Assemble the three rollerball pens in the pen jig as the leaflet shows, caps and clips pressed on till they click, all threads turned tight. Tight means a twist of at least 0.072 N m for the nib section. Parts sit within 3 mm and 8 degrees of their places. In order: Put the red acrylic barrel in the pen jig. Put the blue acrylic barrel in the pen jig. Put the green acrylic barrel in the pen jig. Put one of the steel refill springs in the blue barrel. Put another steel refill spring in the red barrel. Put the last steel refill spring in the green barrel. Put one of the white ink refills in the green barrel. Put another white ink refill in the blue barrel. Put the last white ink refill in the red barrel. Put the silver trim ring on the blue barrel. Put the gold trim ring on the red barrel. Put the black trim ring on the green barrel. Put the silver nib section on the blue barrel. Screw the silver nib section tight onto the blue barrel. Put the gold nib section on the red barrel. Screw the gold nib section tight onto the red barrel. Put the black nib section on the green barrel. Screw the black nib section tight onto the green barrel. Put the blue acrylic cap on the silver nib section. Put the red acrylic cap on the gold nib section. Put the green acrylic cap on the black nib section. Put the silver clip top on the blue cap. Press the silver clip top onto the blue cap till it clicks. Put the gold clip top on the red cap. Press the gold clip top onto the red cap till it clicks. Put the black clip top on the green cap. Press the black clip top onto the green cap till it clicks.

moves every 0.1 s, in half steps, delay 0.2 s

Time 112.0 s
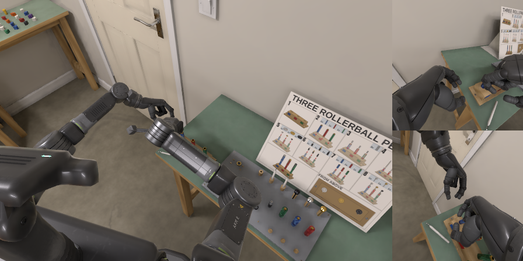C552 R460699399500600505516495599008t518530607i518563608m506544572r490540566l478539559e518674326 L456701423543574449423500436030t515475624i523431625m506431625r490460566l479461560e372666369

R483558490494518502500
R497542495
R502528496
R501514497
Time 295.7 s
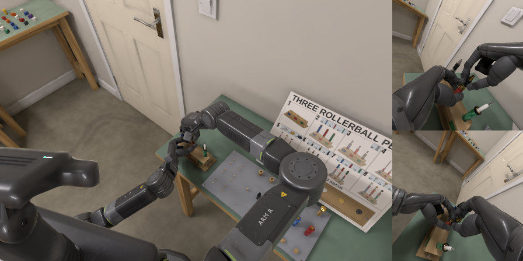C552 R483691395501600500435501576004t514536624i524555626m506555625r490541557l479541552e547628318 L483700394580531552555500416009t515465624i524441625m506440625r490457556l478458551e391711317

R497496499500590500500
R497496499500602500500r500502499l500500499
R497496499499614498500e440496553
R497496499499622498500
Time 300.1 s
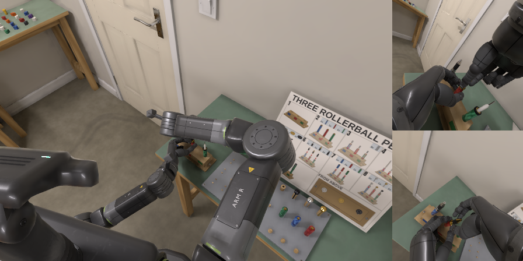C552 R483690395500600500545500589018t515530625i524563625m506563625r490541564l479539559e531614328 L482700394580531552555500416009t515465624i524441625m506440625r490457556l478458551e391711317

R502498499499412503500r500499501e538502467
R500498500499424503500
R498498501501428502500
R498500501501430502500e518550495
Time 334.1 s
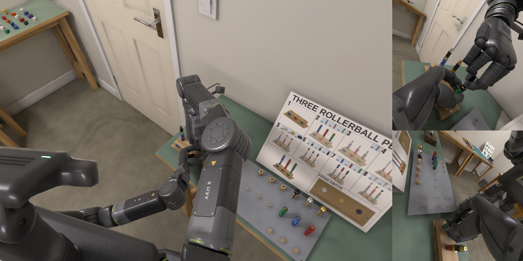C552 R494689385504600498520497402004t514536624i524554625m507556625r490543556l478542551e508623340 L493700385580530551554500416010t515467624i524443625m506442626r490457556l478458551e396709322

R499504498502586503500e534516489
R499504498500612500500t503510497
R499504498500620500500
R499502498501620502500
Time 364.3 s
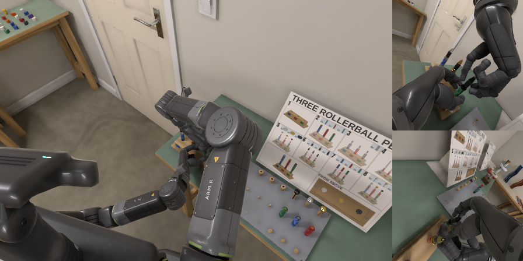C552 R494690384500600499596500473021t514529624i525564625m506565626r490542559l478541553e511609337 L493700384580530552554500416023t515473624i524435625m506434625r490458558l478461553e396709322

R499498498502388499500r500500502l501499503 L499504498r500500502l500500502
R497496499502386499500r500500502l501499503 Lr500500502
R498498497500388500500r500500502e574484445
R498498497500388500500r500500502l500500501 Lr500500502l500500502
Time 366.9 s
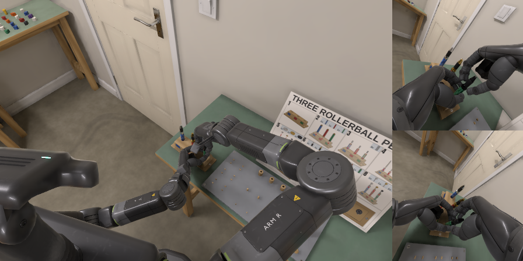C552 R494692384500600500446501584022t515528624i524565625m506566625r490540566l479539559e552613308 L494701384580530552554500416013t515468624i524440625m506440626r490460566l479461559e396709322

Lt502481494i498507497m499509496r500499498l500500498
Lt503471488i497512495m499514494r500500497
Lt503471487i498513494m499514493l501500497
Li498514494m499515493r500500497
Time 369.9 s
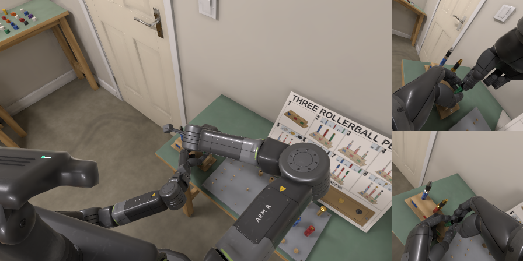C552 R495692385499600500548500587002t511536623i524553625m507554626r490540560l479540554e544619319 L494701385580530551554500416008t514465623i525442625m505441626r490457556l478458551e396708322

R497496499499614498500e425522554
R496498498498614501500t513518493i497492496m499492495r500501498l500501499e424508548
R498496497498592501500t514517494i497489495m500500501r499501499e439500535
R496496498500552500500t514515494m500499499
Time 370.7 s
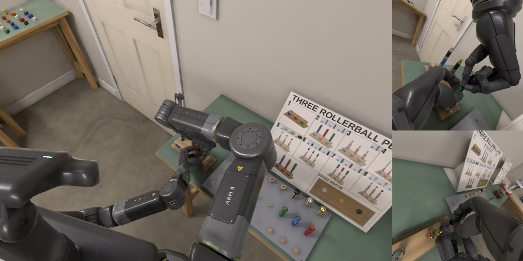C552 R495692385501600501600499491000t510539623i525555625m505548622r490541557l479541551e523623335 L494701385580530551554500416008t514464623i522441626m505441626r490457556l478458551e396709322

hold
Rt511512496i497490496m500497499r500501500 Lt502481493i499514495m500513494
R497496502501498502500t504504499i500496499m500499500r500501500 Lt501493498i500505498m500504498
R497498502501494502500t500500499i501500500m500501500r500499500 Lt500501500i500499500m500499500
R497498502499490503500t500499500i500501500m500501500r500499500 Lt500501500i499499500
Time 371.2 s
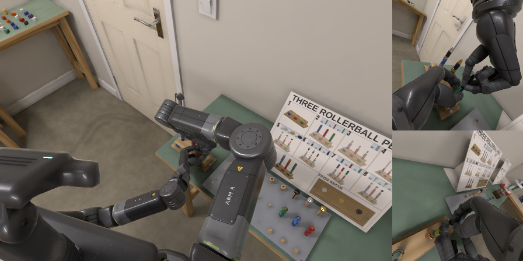C552 R495692385501600500600499491000t511538623i524555625m505549622r490542556l478542551e523623335 L494701385580530552554500416009t514464624i523441626m505440626r490457556l478458551e396709322

R497498499498480501500t500498500i500502500m500502500 Lt500502500i499499500m500499500
R497496499498450501500t501498500i500502500m500503500e521478485 Lt500503500i499499500m500499500
R499498498500414500500t502494500i500506499m500508501r500500502l500499501 Lt500505500i499496499m500496499r500501501l500501501
R499498498500392500500t504492501i500508500m500512502l500499503 Lt500505500i500496499r500500503
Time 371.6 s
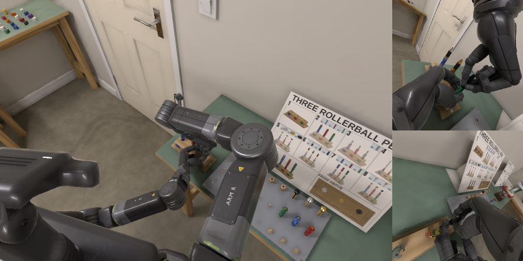C552 R495692385500600500600500497002t509536623i525557626m505550622r490542556l478542550e524622335 L493701385580530552554500416013t515466624i523438626m506438627r490457556l478458551e396709322

R501498497500386500500t504494501i499506500m501513503r500499505l501498506e575480446 Li501498499r500501504l500501504
R499498498500386500500t503497501m501508502 Lt500502501r500501503l501501504
R499496498500386500500l500499502e576490434 Li501500500m501500500r500503504l501501506
R496496498501386502500r500500502l500500502e574490427 Lr500502504
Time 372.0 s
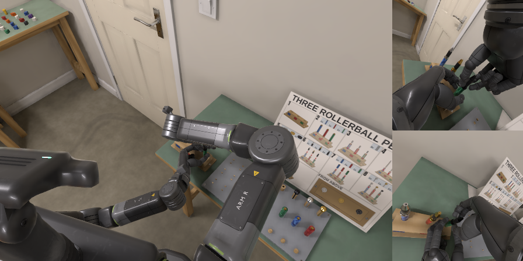C552 R495692385500600500582500557019t513529624i525565625m506562624r490541559l478540553e534618327 L493701384580530551554500416022t515471624i522434625m506434626r490457559l478459552e396709322

R499496498501392502500t501500500r500500502 L499498498l500500503
R499498498501428502500l500500503 Lr500500502l500500502
Rr500500502 Lr500500502
R497498499500494500500r500500502 Lr500500502
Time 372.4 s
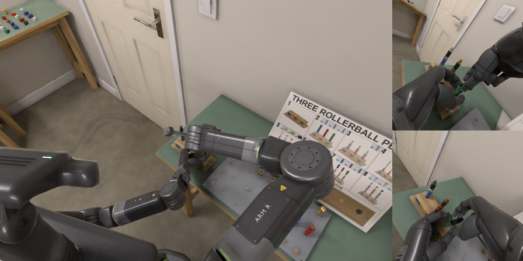C552 R494692385500600500521500598021t514528624i524565625m506565625r490541562l478539557e547616315 L494701384580530552554500416023t514472625i523434625m506434626r490460563l479461558e396709322

R497498499500500500500r500500502l501500501
hold
Rr500500501
hold
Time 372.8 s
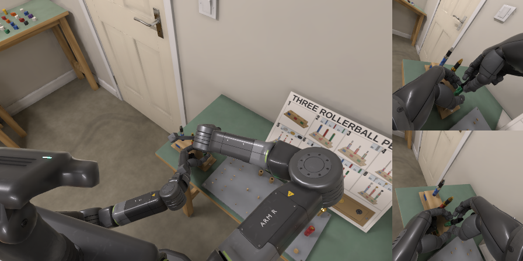C552 R495692385500600500507500600021t515529624i524565625m506565625r490541565l478539559e550616313 L494701385580530552554500416023t514472625i523434625m507434626r490460566l478461559e396709322

R497498499 Lt501494500i500504500m500506500
hold
Lt500494500i500504500m500506500
Lt500495500i500504500m500506500
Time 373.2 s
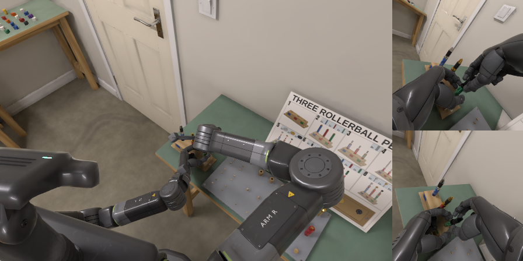C552 R495692385500600500508500600021t515529624i524565625m506565625r490541566l479539560e550616312 L494701384580530552554500416021t515471625i523435625m507435626r490460566l478461559e396709322

Lt500500499i500504500m500501499
Lt500500499i500505500
Lt500492498i500502499m499505498
Lt502480494i499505497m499510496r500500498l501500498
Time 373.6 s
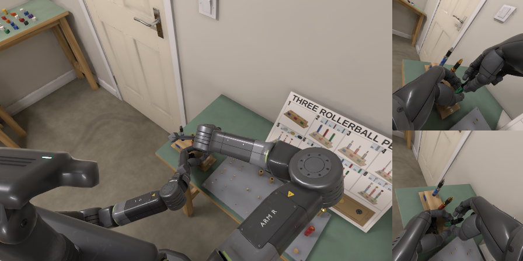C552 R495692385500600500508500600021t515529624i524565625m506565625r490541566l479539560e550616313 L494701384580530552554500416012t515467625i523440625m507440627r490460566l478461559e396709322

Lt503470489i498510496m499515494r500500497
Lt504469486i498513495m499517492l501500497
Lt503471487r500500497
Li498513495r500500497l500500498
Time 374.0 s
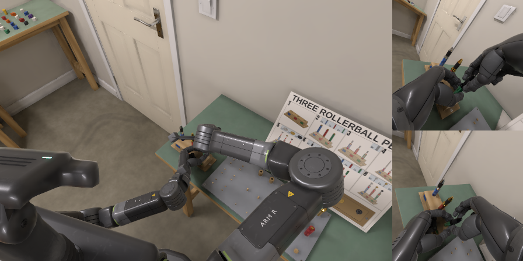C552 R495692385500600500508500600021t515529624i524565625m506565625r490541566l479539560e550616313 L494701384580530552554500416009t515464624i523441625m506440626r490460564l479461558e396709322

Ll500500498
Lr500500497l500500498
hold
Lr500499497l500499498
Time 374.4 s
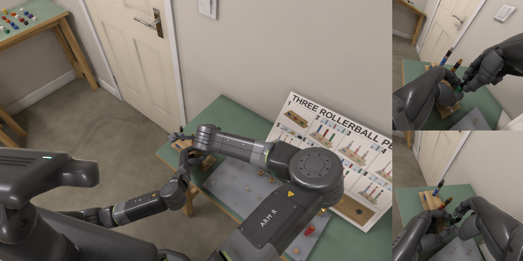C552 R495692385500600500508500600021t515529624i524565625m506565625r490541566l479539560e550616313 L494701384580530552554500416008t515463624i524442625m507440626r490460561l479460555e396709322

hold
hold
Lr500499499l500499498
hold
L496496498
Lr499499499
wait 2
R496496498t500504500i500495500m500495500
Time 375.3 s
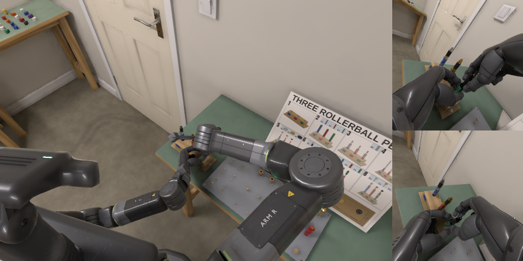C552 R495692385500600500508500600021t515529624i524565625m506565625r490541566l479539560e550616313 L494701384580531552554500416008t515463624i524441625m507440626r490458556l478459551e396709322

R493496497
Ri500495500m500495500
Rt500503500i500495500m500495500
Rt500503500i500495500m500495500
Rt500503500i500494500m500495500
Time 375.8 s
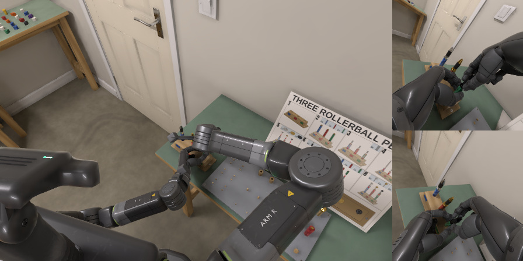C552 R494692385500600500508500600012t515532624i524560625m506560625r490541566l479539560e549616313 L494701384580531552554500416008t515463624i524441625m507440626r490458556l478459551e396709322

Rt500499500i500494500m500495500
R497498499500506500500i499499499m500495500
R497498499500544500500t501505499i499497499m500499499
R496500498500584500500t501514496i498494497m499497497r500500498l500500498e453500552
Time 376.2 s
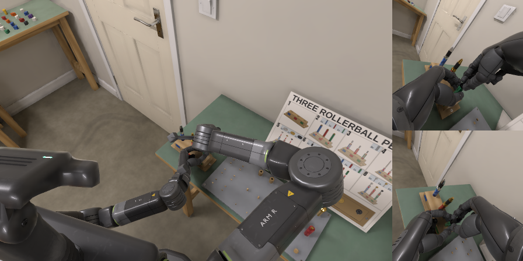C552 R494692385500600500508500600007t515533624i525555626m506554626r490541566l479539560e549616313 L494701384580530552554500416008t515464624i524442625m507440626r490458556l478459551e396709322

R496498498500610500500t502521493i498490497m499494496r500500497
R497498499499618498500t503522492i497489496m499491496l501500497e419500573 Li497514494r500499499
R499496498499620498500t505520493r500500497
R499496498499620498500t507519493m500491496r500500497l501501497
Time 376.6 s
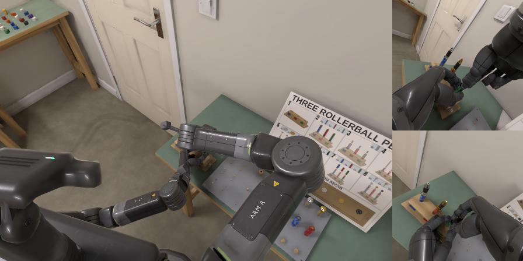C552 R494692385499600500558501582003t512536624i524554626m506553624r490541563l479539558e543617320 L494701385580530552554500416008t515463624i524441625m507440626r490458556l478459551e396710322

R498500497499622498500t509519493m500491495e424532555
R499498498499614498500t511520493r500500497l500500498
R496498498499576498500l500500498
Rt514520493i498493497r500501497l500500498
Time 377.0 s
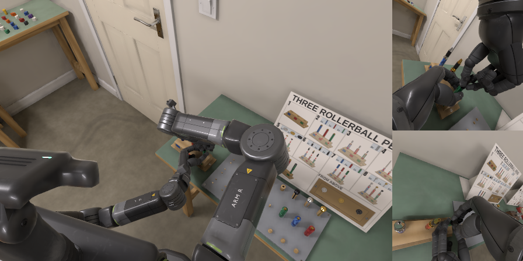C552 R494692385500600500599500516001t508536623i523552625m507554625r490541560l479540555e528620332 L494701384580530551554500416007t514463624i523441625m507440626r490457556l478459551e396709322

R498498497500506500500 L493498497
Rt515520492m499490494l500501498 Lt504474489m498518491
Ri498492496r499501498
Rt508510497i499496498m499495497r500500499l500500499 Lt502487496i499507498m500510496
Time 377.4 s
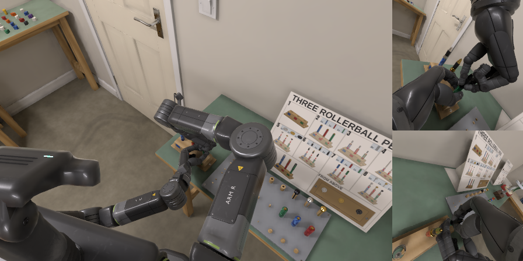C552 R494692385500600500600500493002t508536623i523552625m507554625r491541557l479540553e522623335 L494701385580530551554500416006t514462624i523442625m507440626r490457556l478459551e396709322

R499498498500496500500t499500500i500499500m500500501r500500501l500499501 Lt501500500i500499500m503501500
R499496498500492500500t500499500i500501500m500501500 Lt501500500m503499500
R499496498500490500500t500498500i500502500m500502500r500500501 Lt500501500i500498500m501498500
R497498499500468500500t501498500i500502500m500502500e513486491 Lt500501499i500498499m501498499
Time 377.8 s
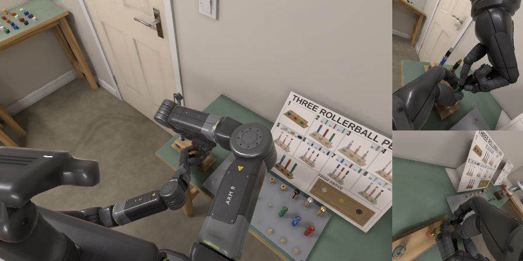C552 R494692385500600500600500494003t507535623i524553625m506555625r490541557l478540552e523623335 L494701385580530551554500416009t515464624i523441625m506439627r490457556l478459551e396709322

R497498499500432500500t501497500i500502500m500503500 Lt500501499m500497499
R499498498500402500500t503492500i500512500m500509500r500500502l500500502 Lt500506499i500494500m500495499r500501504l500500502
R501498497500388500500t505494501l501498503e571476451 Lt500507500i500493501m500497500l500501503
R501496497500386500500t505497501i500508500r500499506l501499505 Li500496501m500499499r500502507l501502506
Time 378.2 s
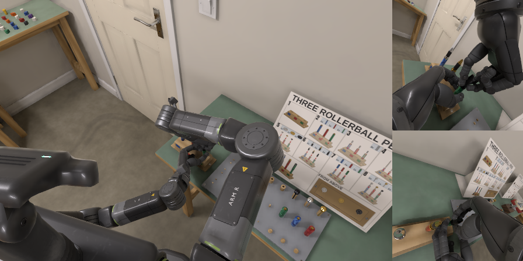C552 R494692385500600500597500524009t508532623i524556625m506558625r490541558l478540553e526620333 L493701385580530552554500416015t515467624i524438624m507436626r490457556l478459551e396709322

R499498498500386500500t504500501e575484436 Lt500502500i500500501
R499496498501386502500r500499504 Li500502500r500500504l500500503
R497496499501388502500t502501500l500500502e569496431 Lt500499500r500500502l500500502
R499498498501410502500r499500502 Lr500500502l500500502e501502502
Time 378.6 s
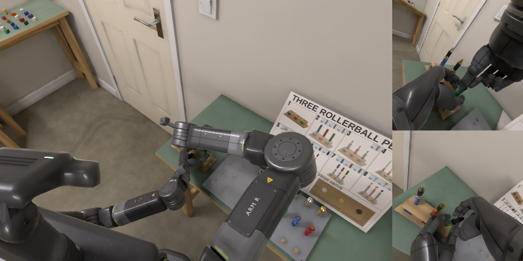C552 R494692385501600499554500584022t514528624i524566625m506565625r491540564l479539558e540617323 L493701385580530552554500416024t515472624i524433626m506434625r490459563l479461557e396710322

R498498501503448501500 Ll501501502
R498492501 Lr500500502
hold
hold
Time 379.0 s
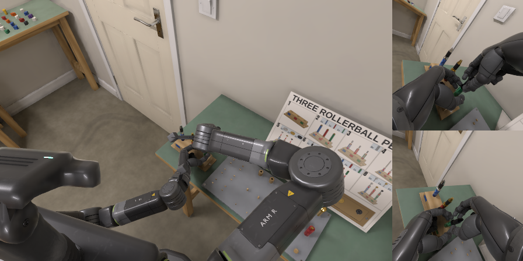C552 R494692385500600501506499600022t515528624i524566625m506565625r490540566l479539559e549615313 L494700385580530552554500416022t515472624i523435625m506434625r490459565l479461559e396709322

hold
Lt500496500i500505500m500505500
hold
Li500505500
Lt500497500i500505500m500505500
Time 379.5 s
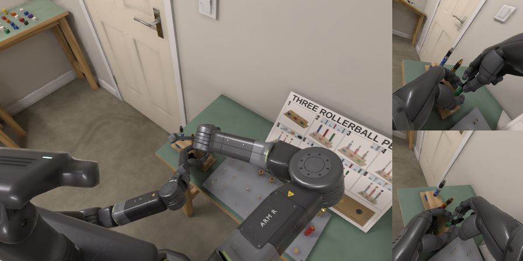C552 R494692385500600500506500600022t515528624i524566625m506565625r490540566l479539559e550616312 L493701384580530552554500416021t515471624i524436625m506435625r490459566l479461559e396709322

Lt500497500i500505500m500505500
Lt500501500i500503500m500505500
Lt501491497i499504498m499504498r500500499
Lt503479492i498509496m499508495r500500497l500500498
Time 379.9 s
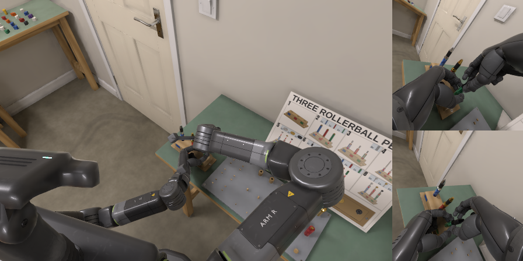C552 R494692385500600500506500600022t515528624i524566625m506565625r490540566l479539559e550616312 L493701385580530552554500416012t515468624i524441626m507441626r490459566l479461559e396709322

Lt504470488i497513495m499512493l501500497
Lt504472489i498513495r500500497
Lt503473489i498514494m499513494r500500497l501499497
hold
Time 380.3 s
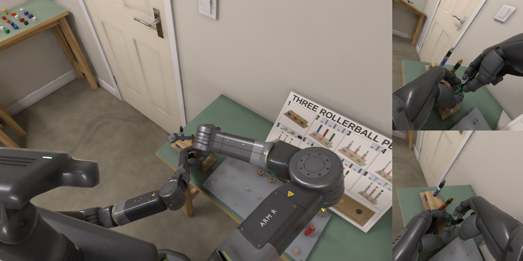C552 R494692385500600500506500600022t515528624i524566625m506565625r490540566l479539559e550616313 L493701385580530552554500416009t515466623i523442625m506442625r490459564l479461558e396709322

Lr500500497l500500498
Lr500500497l500500498
hold
Lr500499497l500499498
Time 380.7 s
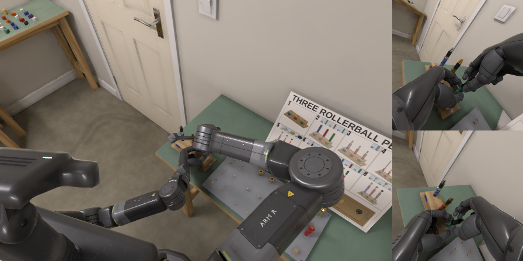C552 R494692385500600500506500600022t515528624i524566625m506565625r490540566l479539559e550616312 L493701384580530552554500416009t515466624i524443625m506442625r490459560l479461554e396709322

hold
Rt500502500i500498500m500498500
R501498497t500504500i500496500m500496500 Lr500499499l500499499
R503498498t500504500i500495500m500496500
Rt500504500i500495500m500495500
Rt500504500i500495500m500495500 Lr499499499l500499499
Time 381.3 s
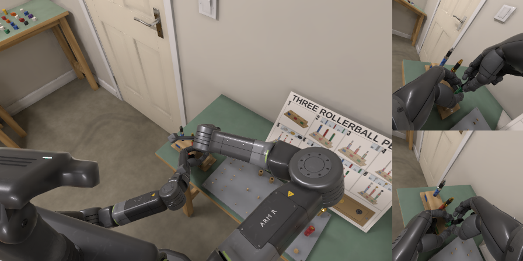C552 R494692385500600500506500600018t515530624i524564625m506563625r490540566l479539559e550616312 L493701384580530552554500416009t515466624i524443625m506442625r490458557l479459552e396709322

Rt500504500i500495500m500495500
Rt500499500i500495500m500495500
Ri500495500m500495500
R499498498499508498500t500501500i499499500m500499500
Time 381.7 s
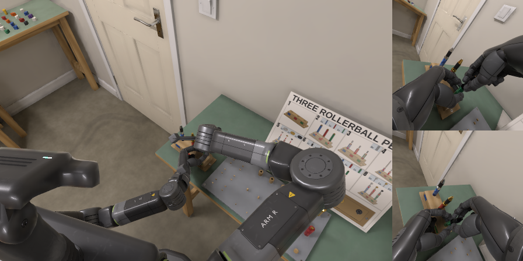C552 R495692385500600500506500600008t515534624i524558625m506557625r490540566l479539559e550616312 L493701385580530552554500416009t515466624i524442625m506442625r490457556l478458551e396709322

R498500497497544499500t501510498i499498499m500498499r500500499
R496500498498584501500t502518494i498495497m499496497r500500497l501501498
R496498501500610500500t502522492i498491496m499492495e434500567
R497498499501618497500t503519493r500500497l501500497 Le502500499
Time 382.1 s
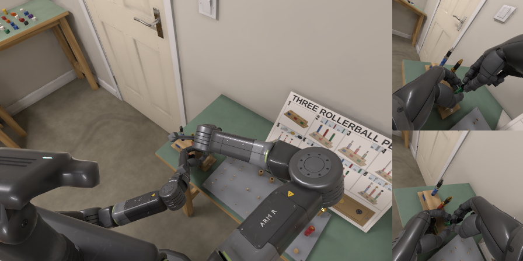C552 R495692385500600500516500599007t515533625i524556626m506555625r490540566l479539559e549616314 L494701384580531552554500416009t515466624i524443625m506442625r489457556l478458551e396709322

R497496499501620497500i498490496m500490495r500500497l501500497e419510570
R498502497499620498500t507518494
R499496498499620498500i498492497r500500497l500500498e424524555
R499496498499612498500t510518494r500501497l500500498
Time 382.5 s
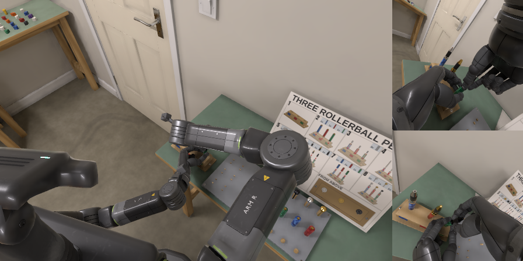C552 R495693385500600500579500562002t511537623i524554625m506555625r490540562l479539556e536618326 L493701384580530551554500416009t515465624i524442625m506441625r489457556l478458551e396709322

R498496497499574498500
R498498497500534500500t513518494i498495498m498488494r500501498l500501498
Rt515518494r500501498
hold
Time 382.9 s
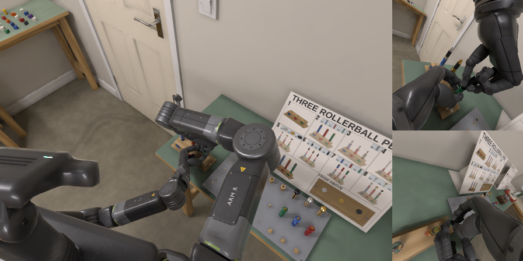C552 R495692385500600500600500497001t508538623i524552624m507556625r490541559l479539553e524623334 L493701384580530551554500416009t514465623i524442625m506441625r489457556l478458551e396709322

Li496515494m500515492
Rt516518493i498493497r500501499l500501499
hold
hold
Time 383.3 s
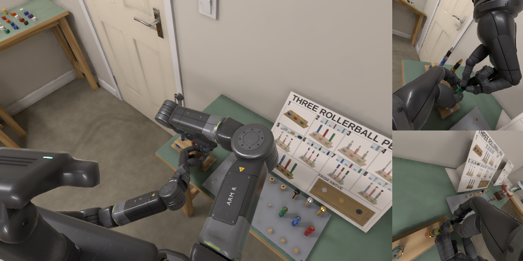C552 R495692385500600500600500494001t509538623i524553625m506555625r490541557l478540552e523623335 L494701384580530551554500416009t514465623i524442625m506441626r489457556l478458551e396709322

R499496498500504500500t508509497i499496498m500495497 Lt502487495i499508497m499507496
R500496500500506500500t499500500i500499500m500501500r500499500l500499501 Lt499500500i501500500m499500500
R500498500500508500500t499499500i500501500 Lt500501500i500499500m500499500
R499494498499508498500t500498500i500502500m500502500 Lt500501500i500498500m500499500
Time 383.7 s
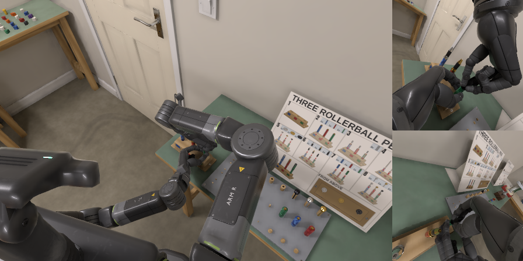C552 R495692385500600500600500494001t510538623i524554625m505554625r490542556l478541551e523623335 L494701384580530551554500416009t514465623i523442625m508441626r489457556l478458551e396709322

R498480497t501498500i500503500m500502500 Lt500501500i499498500m500498500
R498464497500502500500t501497500i500503500m500503500 Lt500502500i500497500m500497500
R499444498t503491500i500509500m500509500r500499502l501500502e502460492 Lt501509500i500492500m500491500r500500503l500502503
R501434497500496500500t504489501i499512500m500511500r500499506l501500503e495436489 L498498497i501492500m499492500r500501504l500501503
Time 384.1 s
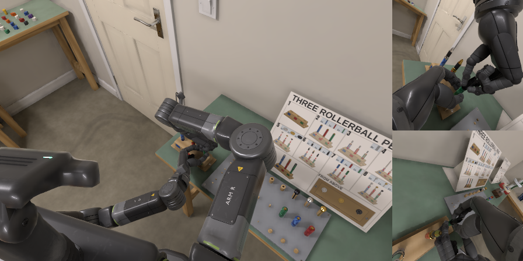C552 R495691385500600499599500489006t509535623i525557625m505557625r490541556l478540552e523623335 L493701385580530552554500416014t514468624i523440626m507439626r489457556l478458551e396709322

R509430489500484500500t505492501r500500505l501499503e507424478 L488498489t501505501r501503505l501502506
R520440476500472500500m501505500r500500503l501498503e526424463 L473498482m499499500r500502505l501500504e475506493
R539462461500462500500r500500502l501498503e554442448 L460496481500504500500r500500504
R553490449500458500500r500500502e570464440 L453498484499512503500r500499503l500500502
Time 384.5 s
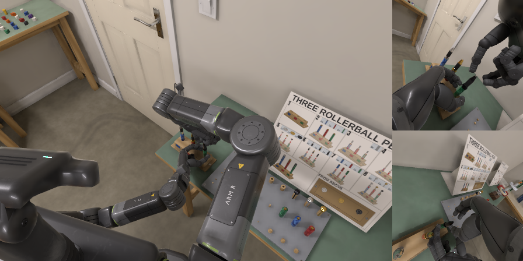C552 R495680384500600500600500492027t513525624i524568625m506567625r490540561l479540555e523613333 L493701384580530552554500416030t514476624i523431626m507431626r490459560l478460554e395709321

R561504444500458500500t501500500e585488432 L451492502499524506500r500500502
R564510441500458500500r500500502l500500501e586498427 L452492518498532508500r500500502
R563510440500458500500l500501501e587508418 L454490529498538508500l500500501
R561510441500458500500r500500502e585518412 L457490529498540508500r500500501
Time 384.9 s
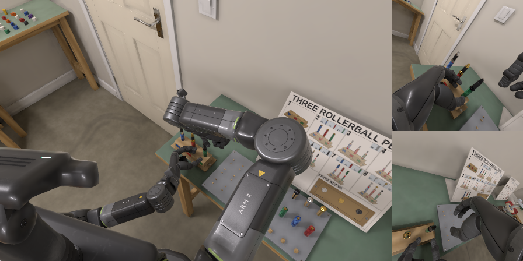C552 R505676376500600500598500519029t514525624i524569625m506569625r491540563l479538558e535604322 L485701381583532545548500412030t514475625i524431626m506431626r490459564l478460558e384710322

R560512439499458498500l500501501e583524405 L457492529497542509500
R563508440499458498500e576518392 L457488532497542509500l501501501
R562510438500458500500 L457490529497542509500
R561510441500458500500 L457488529498542508500
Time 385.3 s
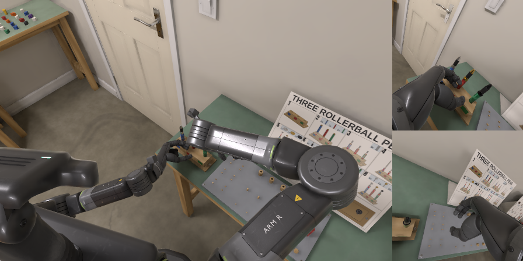C552 R517679365500600500589500545029t515525624i524569625m506569625r491540565l479539559e552607305 L477700386590538522524501403030t515475625i524431626m506431626r490459566l478460559e366703334

R562510438500458500500 L458488531500542510500
R562512438500458500500 L458490531501542509500
R562510438500458500500 L460490530501542509500e445376565
R560510442500458500500 L462490529503540508500e459364564
